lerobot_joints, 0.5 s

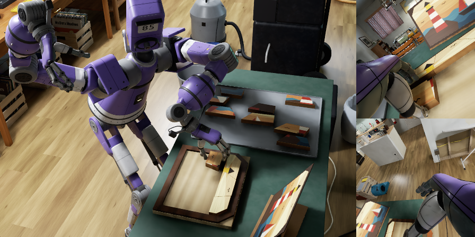R joints 70 123 17 88 117 -96 96, 326 -423 503, 62 53 -57, 40 -85 -35, 96, tips 15 -12 123, 21 106 124, 4 106 125, -13 107 122. L joints 138 0 -112 99 62 -97 127, 533 -50 48, 21 12 -97, -86 -44 -24, 62, tips 15 -8 125, 24 -84 125, 6 -87 125, -10 -43 56. Torso joints 350. Base. Camera 1373 -984 1151, -60 54 -59, 69 72 -4
{"right_j1.pos": 70.0, "right_j2.pos": 122.9, "right_j3.pos": 16.8, "right_j4.pos": 88.0, "right_j5.pos": 117.5, "right_j6.pos": -96.0, "right_j7.pos": 96.2, "right_grip.pos": 100, "right_thumb_x.pos": 14.9, "right_thumb_y.pos": -12.0, "right_thumb_z.pos": 123.1, "right_index_x.pos": 21.1, "right_index_y.pos": 105.6, "right_index_z.pos": 124.2, "right_middle_x.pos": 3.9, "right_middle_y.pos": 106.3, "right_middle_z.pos": 125.3, "right_ring_x.pos": -12.6, "right_ring_y.pos": 106.7, "right_ring_z.pos": 121.6, "left_j1.pos": 138.2, "left_j2.pos": -0.5, "left_j3.pos": -111.9, "left_j4.pos": 99.1, "left_j5.pos": 61.7, "left_j6.pos": -96.6, "left_j7.pos": 127.4, "left_grip.pos": 64, "left_thumb_x.pos": 14.9, "left_thumb_y.pos": -8.4, "left_thumb_z.pos": 124.5, "left_index_x.pos": 24.1, "left_index_y.pos": -83.6, "left_index_z.pos": 125.4, "left_middle_x.pos": 5.9, "left_middle_y.pos": -86.7, "left_middle_z.pos": 125.4, "left_ring_x.pos": -9.9, "left_ring_y.pos": -42.6, "left_ring_z.pos": 56.0, "t1.pos": 350.1, "forward.pos": 0.0, "left.pos": 0.0, "turn_left.pos": 0.0}

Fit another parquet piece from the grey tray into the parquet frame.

{"right_j1.pos": 70.0, "right_j2.pos": 122.9, "right_j3.pos": 16.8, "right_j4.pos": 88.0, "right_j5.pos": 117.5, "right_j6.pos": -96.0, "right_j7.pos": 96.2, "right_grip.pos": 100, "right_thumb_x.pos": 14.9, "right_thumb_y.pos": -12.0, "right_thumb_z.pos": 123.1, "right_index_x.pos": 21.1, "right_index_y.pos": 105.6, "right_index_z.pos": 124.3, "right_middle_x.pos": 3.9, "right_middle_y.pos": 106.3, "right_middle_z.pos": 125.3, "right_ring_x.pos": -12.6, "right_ring_y.pos": 106.7, "right_ring_z.pos": 121.6, "left_j1.pos": 138.0, "left_j2.pos": 0.9, "left_j3.pos": -112.6, "left_j4.pos": 97.5, "left_j5.pos": 60.5, "left_j6.pos": -95.1, "left_j7.pos": 125.3, "left_grip.pos": 62, "left_thumb_x.pos": 15.0, "left_thumb_y.pos": -9.2, "left_thumb_z.pos": 124.5, "left_index_x.pos": 24.1, "left_index_y.pos": -83.7, "left_index_z.pos": 125.4, "left_middle_x.pos": 6.7, "left_middle_y.pos": -84.5, "left_middle_z.pos": 125.6, "left_ring_x.pos": -9.8, "left_ring_y.pos": -41.0, "left_ring_z.pos": 61.8, "t1.pos": 350.1, "forward.pos": 0.0, "left.pos": 0.0, "turn_left.pos": 0.0}
